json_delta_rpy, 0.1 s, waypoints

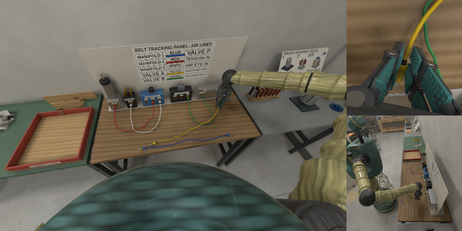R 732 -358 87, 0 0 -100, 27 96 0, 13. Base. Head -3 53. Camera 124 -5 782, 60 -3 -80, -5 -100 0

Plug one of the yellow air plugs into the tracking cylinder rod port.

{"arm": {"position": {"x": 36.9, "y": -28.8, "z": -1.6}, "rotation": {"roll": -0.6, "pitch": -0.5, "yaw": 12.0}, "grip": 0.00}, "head": {"pan": 0.4, "tilt": 0.0}}
